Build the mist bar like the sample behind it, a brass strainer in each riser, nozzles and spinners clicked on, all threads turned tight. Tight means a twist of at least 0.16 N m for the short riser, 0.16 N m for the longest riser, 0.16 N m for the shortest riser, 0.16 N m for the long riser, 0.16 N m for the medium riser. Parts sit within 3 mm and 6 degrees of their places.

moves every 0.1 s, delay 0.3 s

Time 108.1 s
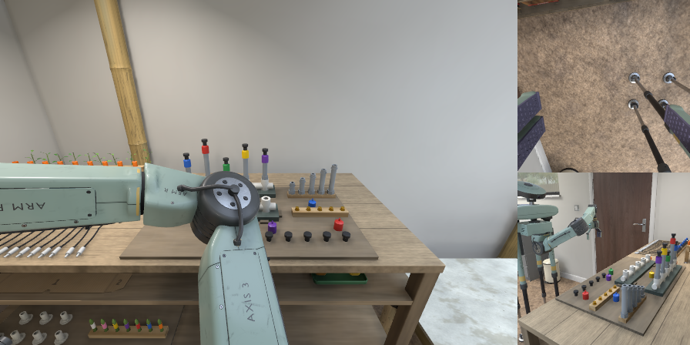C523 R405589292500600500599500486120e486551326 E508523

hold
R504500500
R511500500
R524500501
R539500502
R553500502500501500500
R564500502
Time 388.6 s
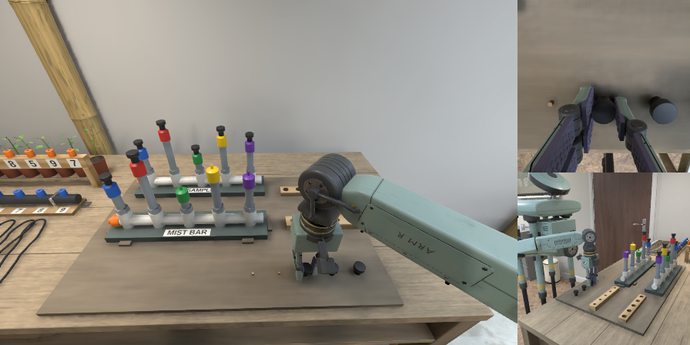C536 R527617318500600500600500503022e589567253 E500535

R483468503
R468464508e487467529
R452463511e479460542
R442466513
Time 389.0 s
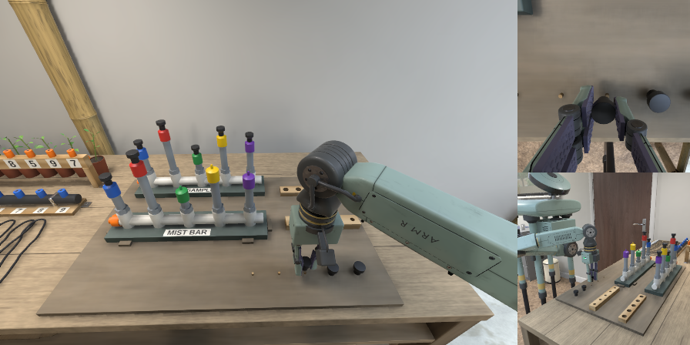C536 R525610318500600500600500503022e588564254 E500535

R440470513e471477558
R439472514e468487563
R437473515e462490565
R438474518e456494563
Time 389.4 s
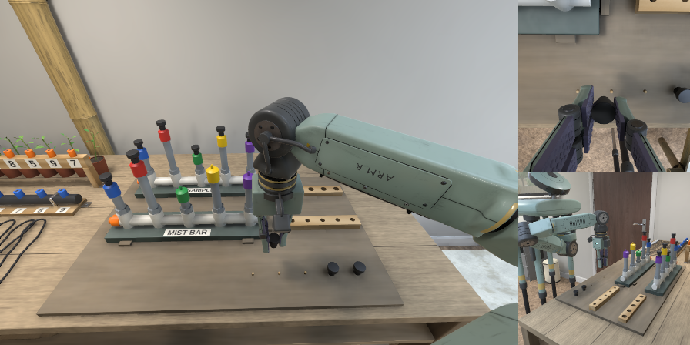C536 R505595323501600500600499503022e580549269 E500535

R440475521e451492556
R442476527e447491548
R447478531e447496543
R456483536e451500535
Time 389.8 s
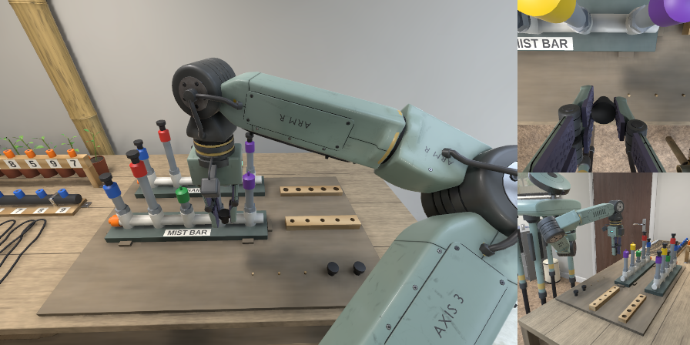C536 R479583329500600499600500503022e564544296 E500535

R466490539
R478499533
R487506523
R495510512
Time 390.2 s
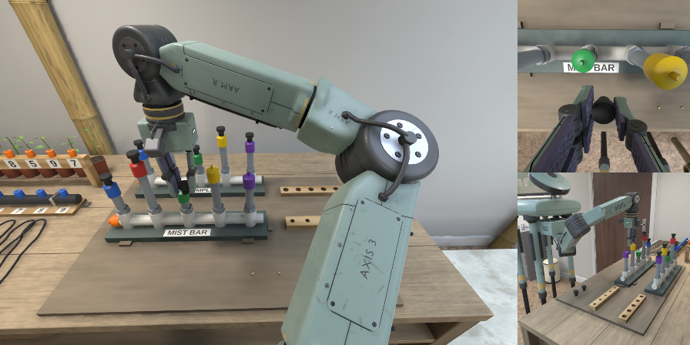C536 R458575342500600499600500503022e542542314 E500535

R499509505
R501506501
hold
hold
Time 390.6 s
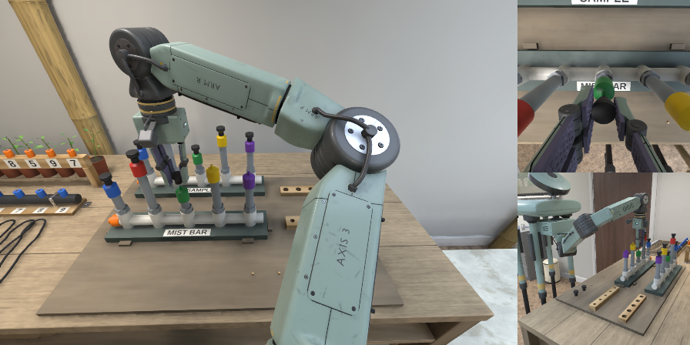C536 R453577350500600500600500503022e533543319 E500535

hold
R500503500
R500507501
R500509501
R500508500
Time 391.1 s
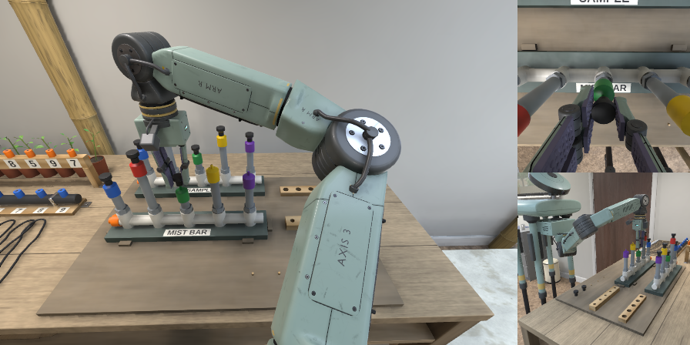C536 R453578351500600500600500503022e534544319 E500535

R500507500
R500507500
R500508500
R500511500
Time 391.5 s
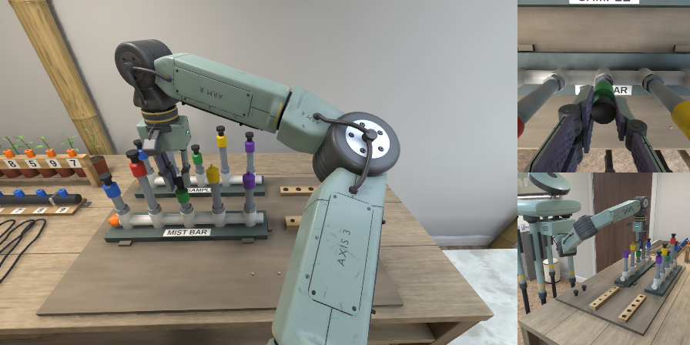C536 R453581351500600500600500503022e534545320 E500535

R500514500
R500516501
R500516501
hold
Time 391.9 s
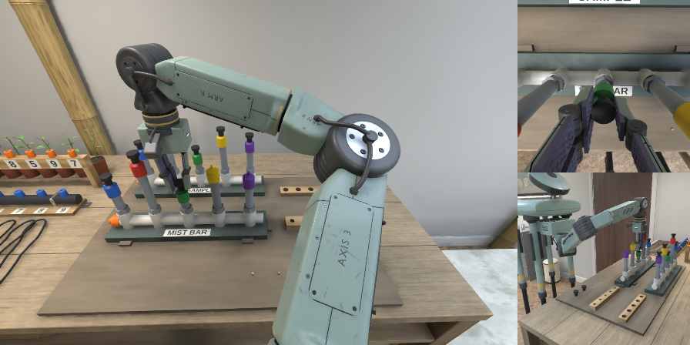C536 R453582351500600501600500503022e535546320 E500535

hold
R500509501
R500503501
R500500501
R500498500
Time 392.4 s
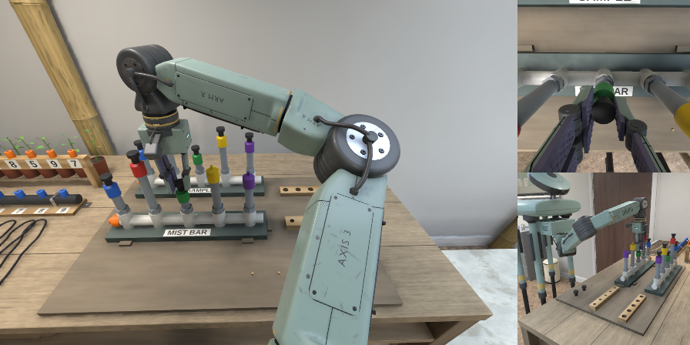C536 R453582351499600501600501503022e535546321 E500535

hold
hold
R500500500
hold
hold
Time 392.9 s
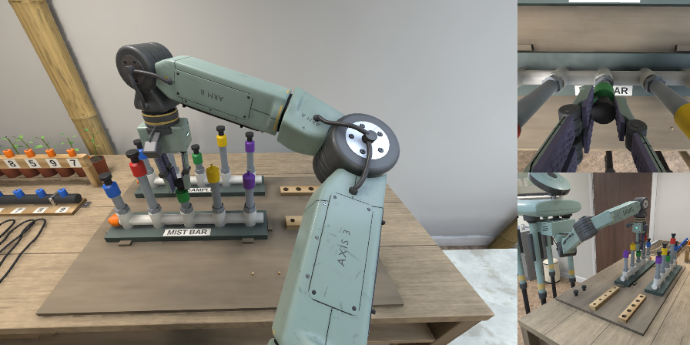C536 R453582351500600500600500503022e535546320 E500535

hold
R500500500500500500514
hold
hold
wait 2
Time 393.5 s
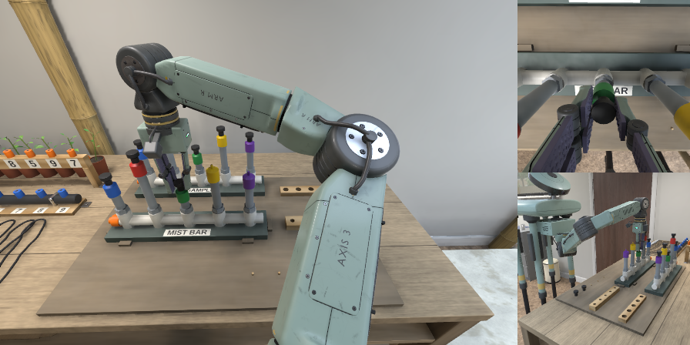C536 R453582351500600500600500503026e535546320 E500535

hold
R500497500
R500491500
R500482499500500500503
R502473497
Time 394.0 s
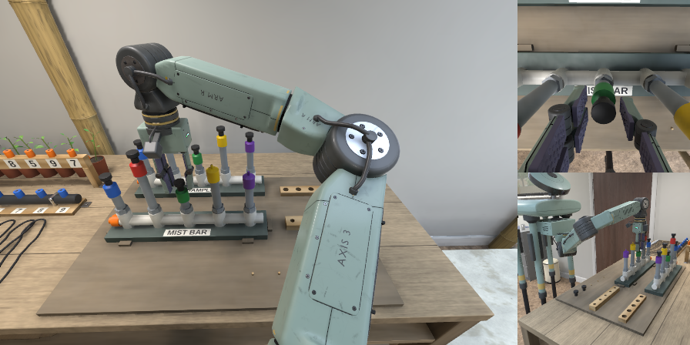C536 R453582351500600500600500503036e535546320 E500535

R506472490
R515481478
R524495469
R536508464
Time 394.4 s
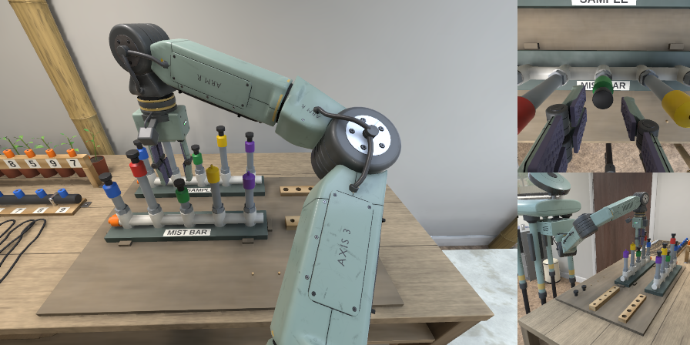C536 R454572349500600500600500503039e534542318 E500535

R545517465
R552523470e552520471
R556525477
R558526482e549526463
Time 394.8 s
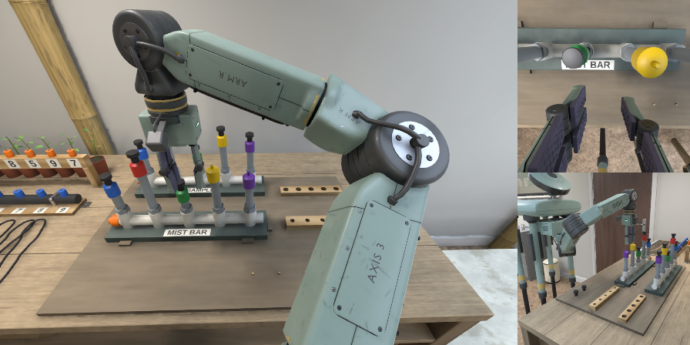C536 R465572337500600501600500503039e544542313 E500535

R559526485e547520453
R560526487e543511441
R560526488e538511437
R559526489e530509436
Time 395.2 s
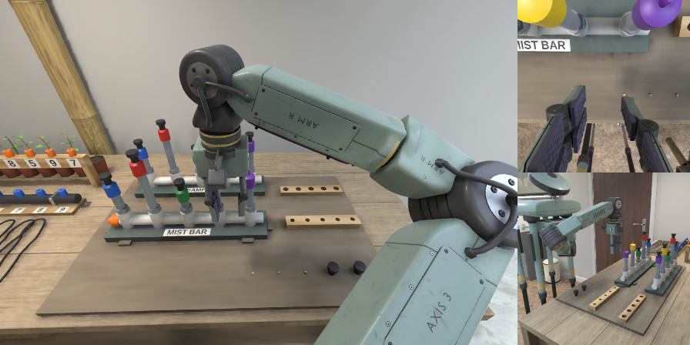C536 R488582328499600501600501503039e565551300 E500535

R559527489e523504432
R558526490500500499500e517508437
R557525490e511508441
R549522492e507509452
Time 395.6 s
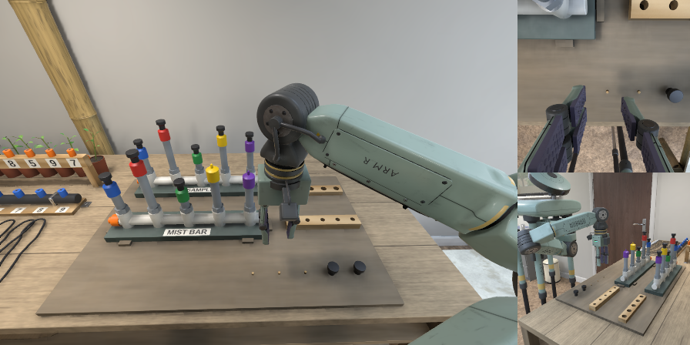C536 R513593323499600500600501503039e581557274 E500535

R540519493e505512465
R528515495e504515479
R518512497e502510487
R509509499e501506494
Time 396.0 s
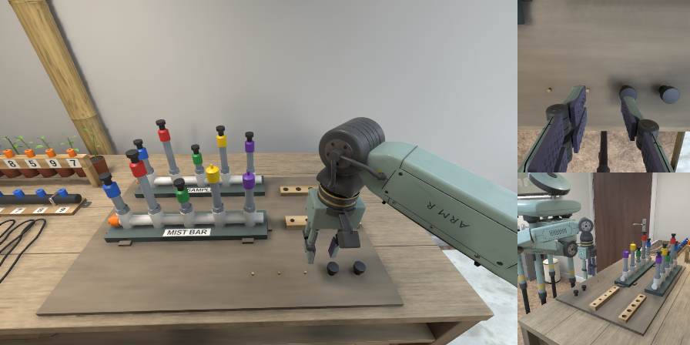C536 R535604319499600500600501503039e587561249 E500535

R502506500
R500503500
hold
R500500500
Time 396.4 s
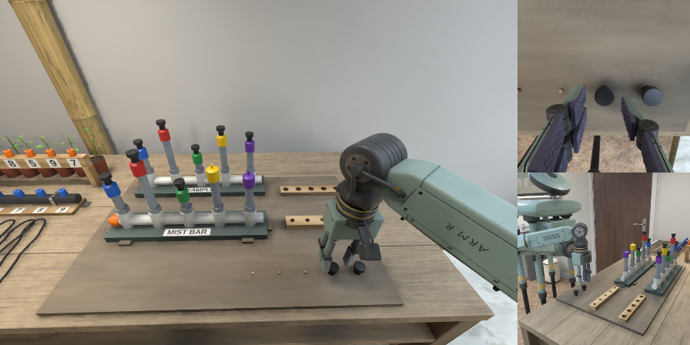C536 R542608318500600500600500503039e588565243 E500535

hold
R500502500
R500506500
R501511501
R501516501
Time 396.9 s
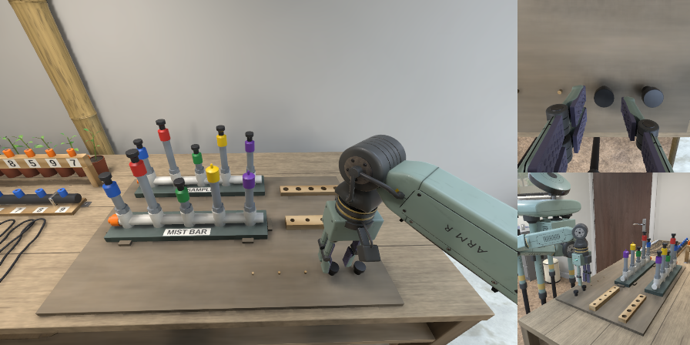C536 R542609318500600500600500503039e588566243 E500535

R500517500
R500513499
R500507500
R500503500
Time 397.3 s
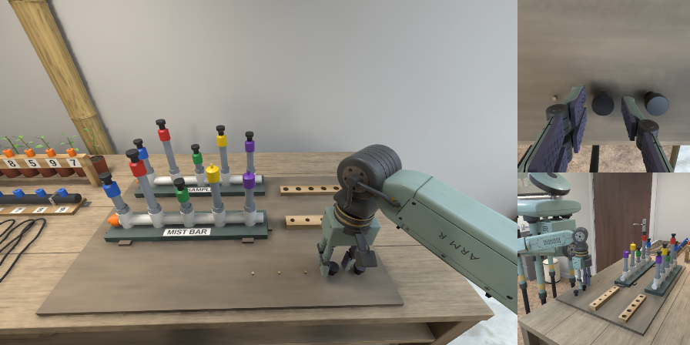C536 R542614318500600500600500503039e589568243 E500535

hold
R500500500500500500473
hold
hold
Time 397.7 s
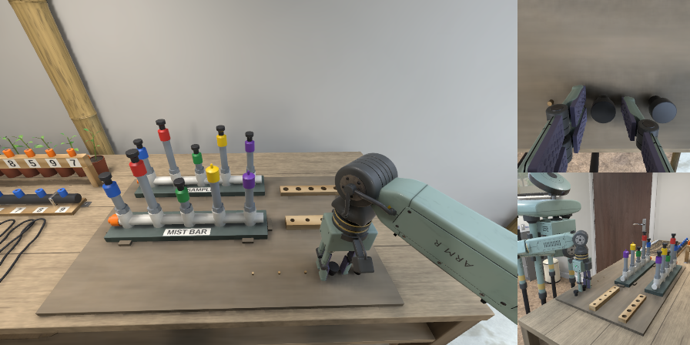C536 R542617318500600500600500503039e589570243 E500535

hold
hold
hold
hold
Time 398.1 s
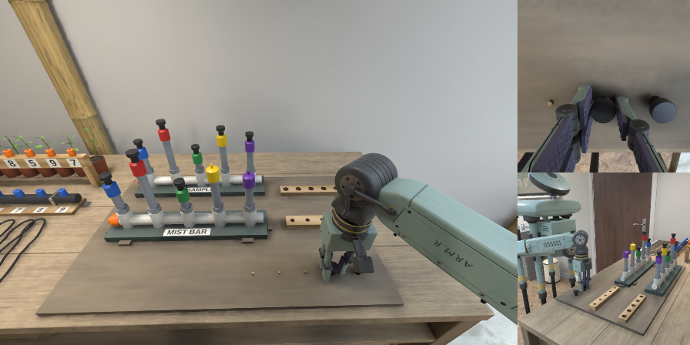C536 R542617318500600500600500503024e589570243 E500535

hold
hold
hold
R500494500
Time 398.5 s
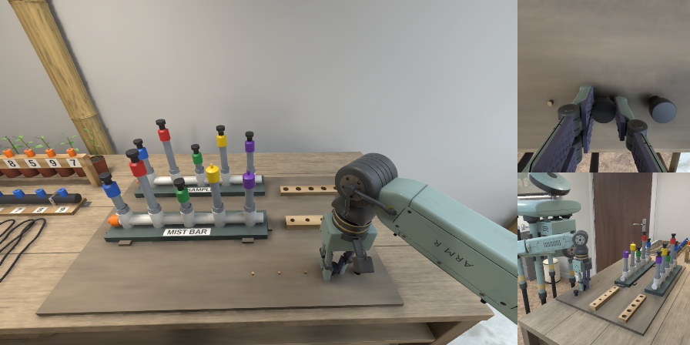C536 R542616318500600500600500503022e589570243 E500535

R499485500
R496472502
R490461505
R478454511e491466524
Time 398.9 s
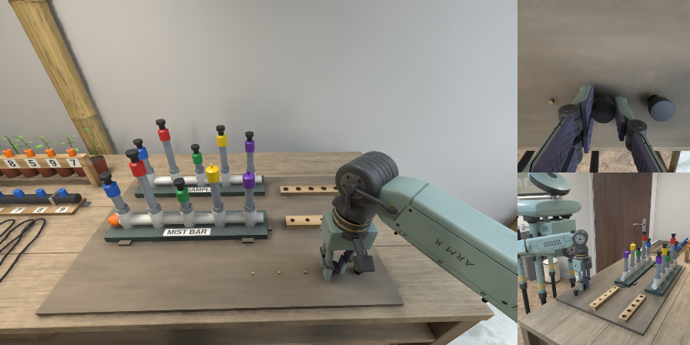C536 R542614318500600500600500503022e589568243 E500535

R465450517
R456452522
R451456524e480470553
R447460526e477476558
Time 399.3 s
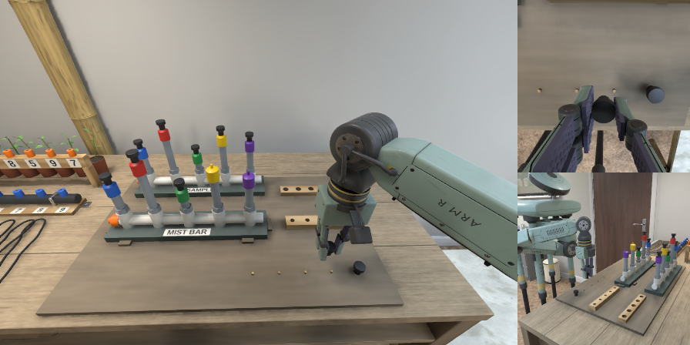C536 R535598322500600500600500503022e587561248 E500535

R447464526
R446464526e466475552
R447466526e464483552
R445466527e459487554
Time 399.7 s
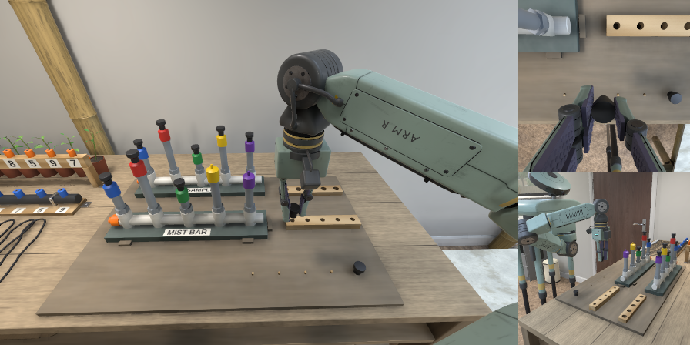C536 R515580331500600500600500503022e579547268 E500535

R445468527e454490553
R449475525
R454482522
R465494517e470499525
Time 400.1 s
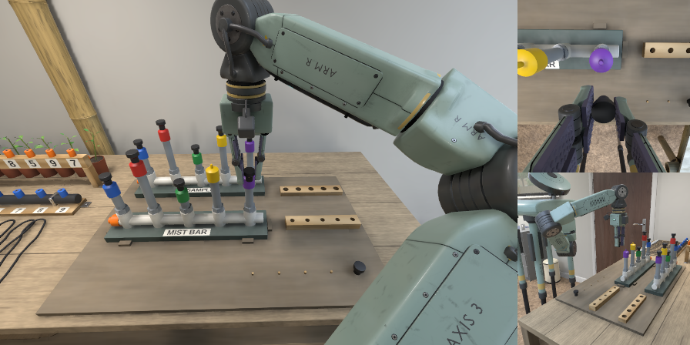C536 R492565342500600499600500503022e563538291 E500535

R478505512e484511523
R491511507e495513515
R497510503
R500506500
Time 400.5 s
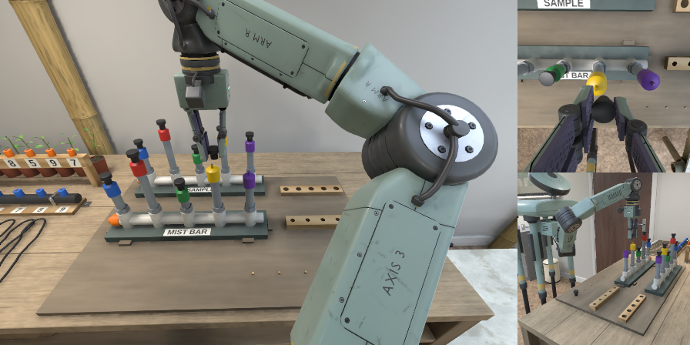C536 R475559350500600500600500503022e546534305 E500535

hold
hold
hold
R500503500
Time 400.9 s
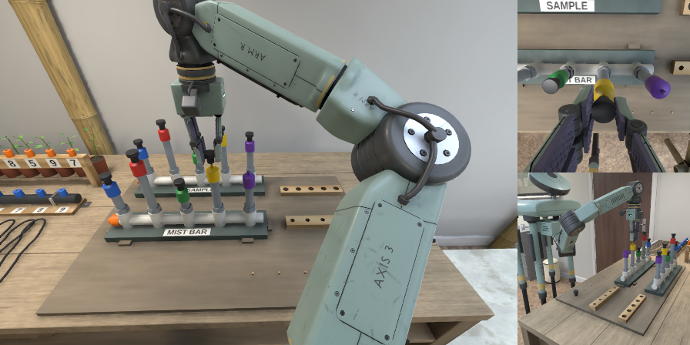C536 R473563351500600500600500503022e545538309 E500535

R500507500
R500509500
R500508500
R500507500
R500507500
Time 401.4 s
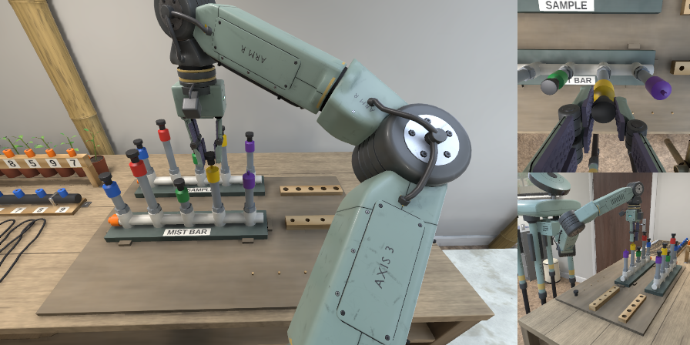C536 R474564351500600500600500503022e545539309 E500535

R500508500
R500511501
R500514501
R500516501
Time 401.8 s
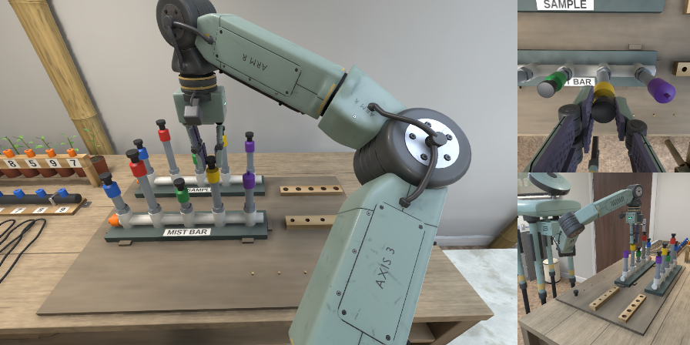C536 R473567351500600501600500503022e546540310 E500535

R500516501
hold
hold
R500509501
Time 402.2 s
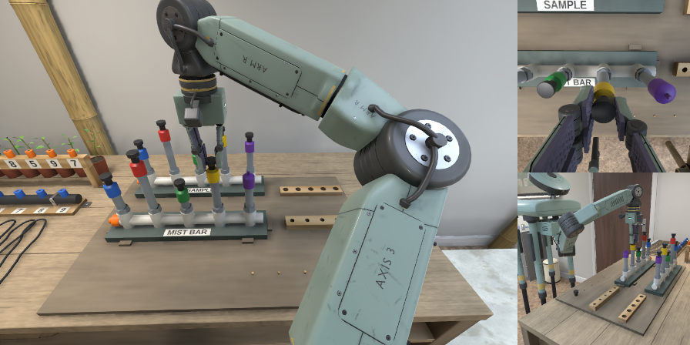C536 R473567352500600501600500503022e546541310 E500535

R500503501
R500500501
R500498500
hold
hold
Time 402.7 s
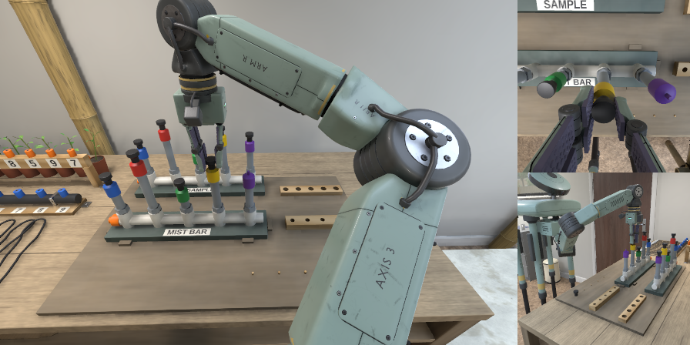C536 R473567351500600500600500503022e546540310 E500535

R500500500
hold
hold
hold
R500500500500500500514
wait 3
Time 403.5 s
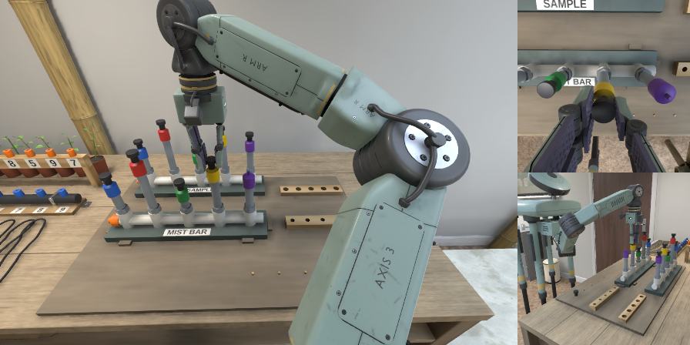C536 R474567351500600500600500503022e546540310 E500535

hold
hold
R500497500
R500491500
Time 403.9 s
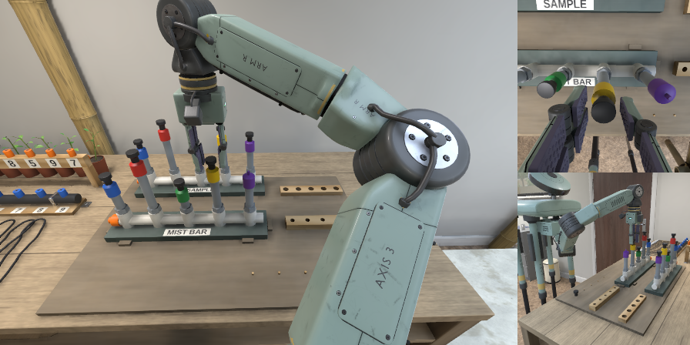C536 R474567351500600500600500503036e546540310 E500535

R501483499500500500503
R502475496
R506475489
R514486477
R524501468
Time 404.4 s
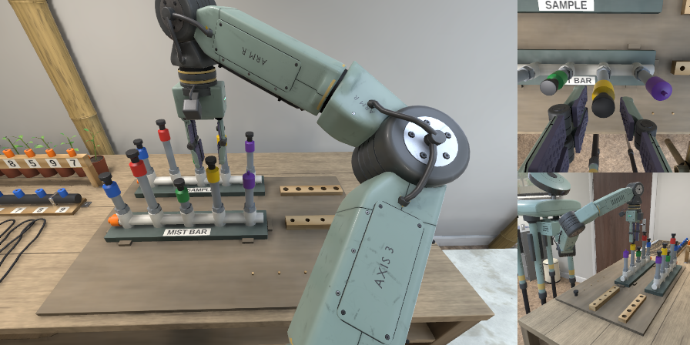C536 R474563351500600500600500503036e545539309 E500535

R534515464
R542525466e546521470
R548531471e547527467
R553534477e546523456
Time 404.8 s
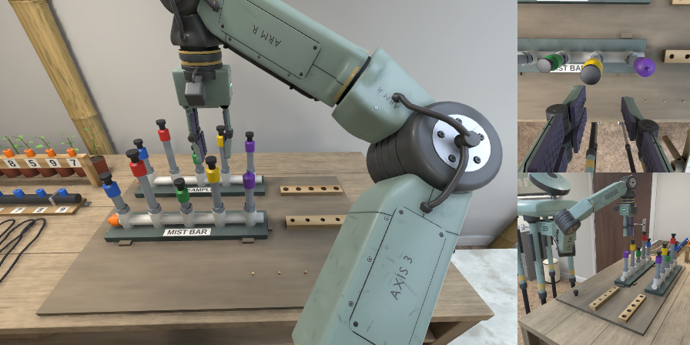C536 R479557343500600501600500503039e550537304 E500535

R555535482e542520449
R555535485e536517444
R554535487e529515443
R555535489e523515443
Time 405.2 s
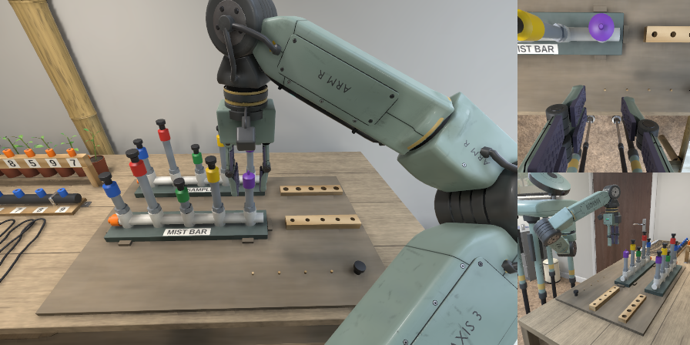C536 R498568331500600501600500503039e569546290 E500535

R556535489e518514442
R554535490e514517448
R554535490e508512448
R551533491e506516456
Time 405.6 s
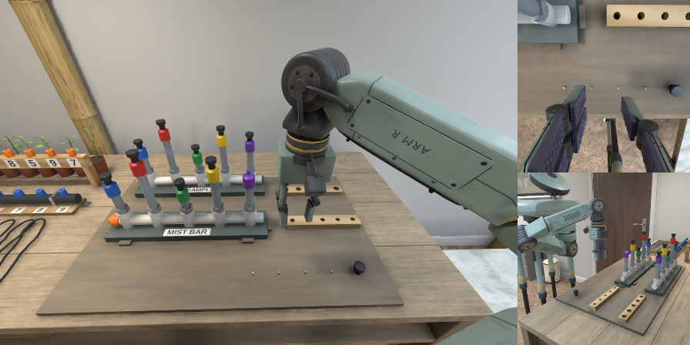C536 R521583325500600500600500503039e582554266 E500535

R547530491e505520466
R537525493e504521477
R527520495
R517515497
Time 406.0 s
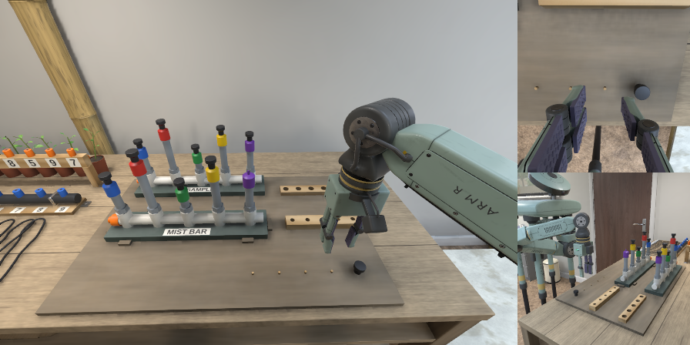C536 R544598321499600500600501503039e587560245 E500535

R508510499
R502507500
R500503500
R500501500
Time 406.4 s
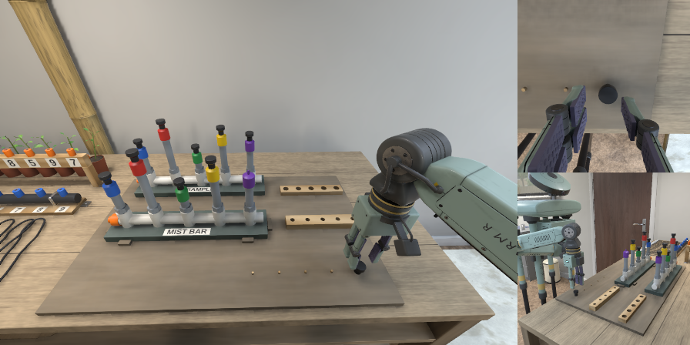C536 R556606319499600500600501503039e588568237 E500535

hold
hold
R500504501
R500509501
R500515500
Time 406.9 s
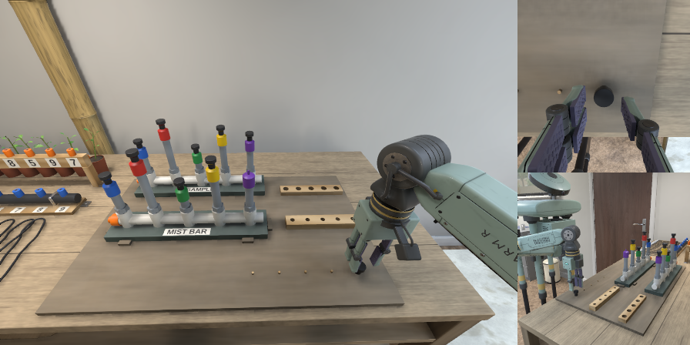C536 R557608319500600500600500503039e588569236 E500535

R500518500
R500515500
R500509500
R500504500
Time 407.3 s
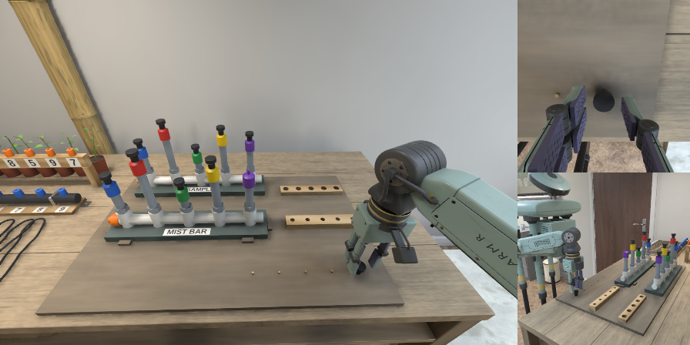C536 R557612319500600500600500503039e589570236 E500535

hold
hold
R500500500500500500473
hold
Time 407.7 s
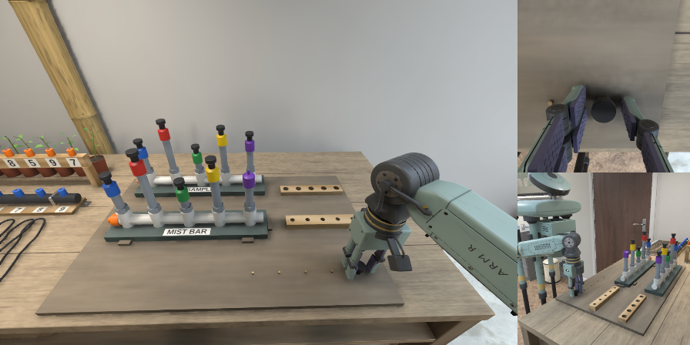C536 R557616319500600500600500503039e589573236 E500535

hold
hold
hold
hold
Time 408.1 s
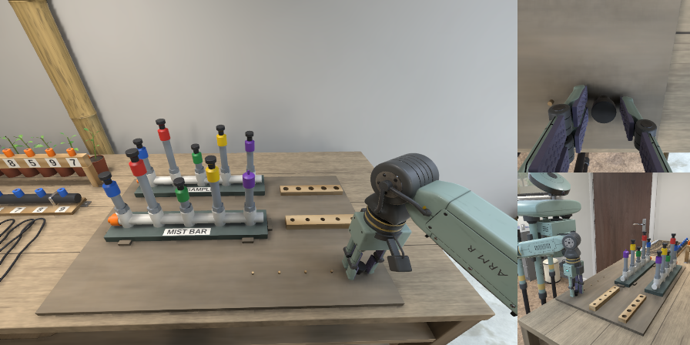C536 R557616319500600500600500503032e589573236 E500535

hold
hold
hold
hold
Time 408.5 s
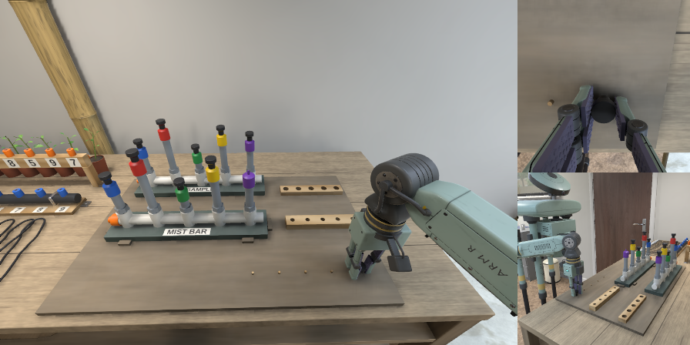C536 R557616319500600500600500503023e589573236 E500535

hold
hold
R500494500
R500486500
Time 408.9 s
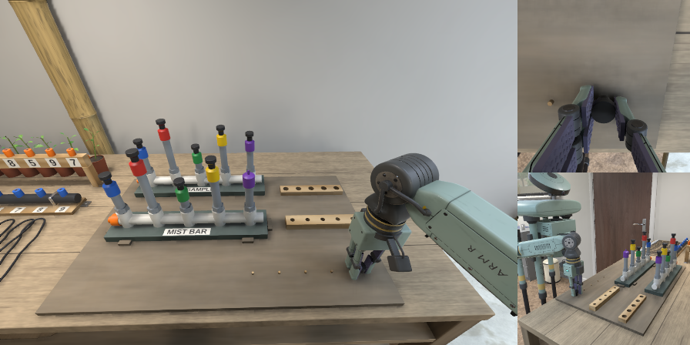C536 R557616319500600500600500503022e589573236 E500535

R497474502
R493465504
R481456511e495469520
R470454516e492464530
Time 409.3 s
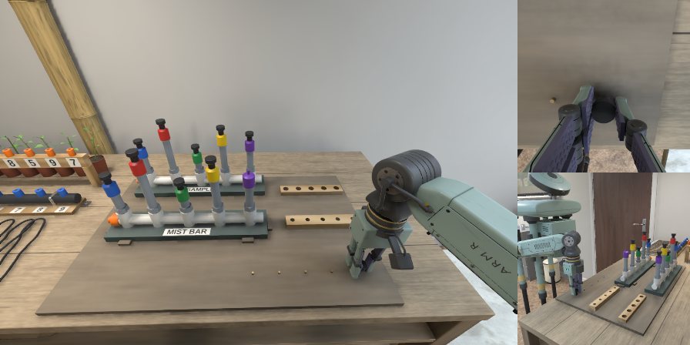C536 R557614319500600500600500503022e589572236 E500535

R460454522e489462539
R455459524e486465543
R451462526e484470548
R451466526e484482553
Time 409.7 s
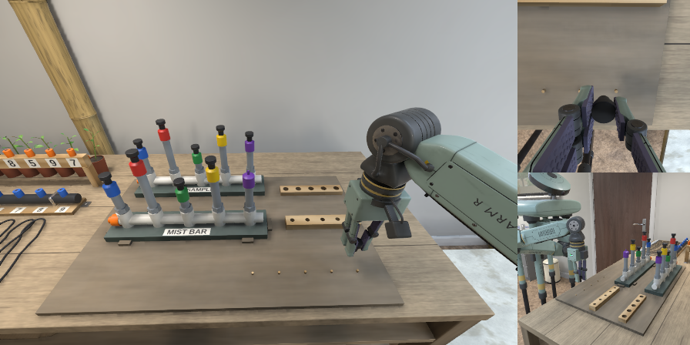C536 R549597323500600500600500503022e587560244 E500535

R450468527e479482553
R449469527e472475548
R448470528e467472543
R449472527e467482545
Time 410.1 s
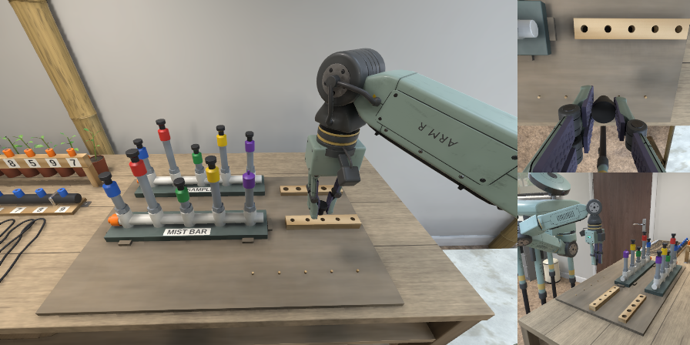C536 R530580333500600500600500503022e580548264 E500535

R453478525e468492546
R459486523
R471498517
R481506510
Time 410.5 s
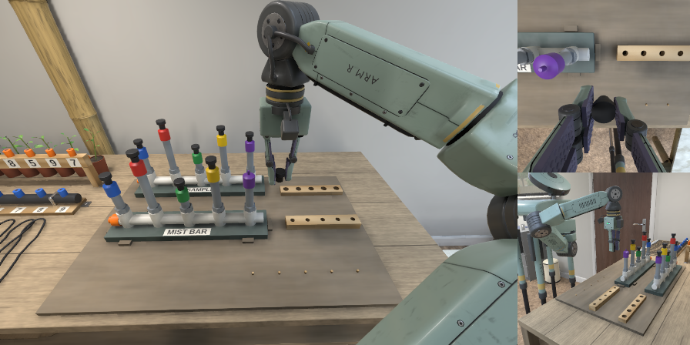C536 R508568344500600500600500503022e567538284 E500535

R491510505
R497508502
R500505500
hold
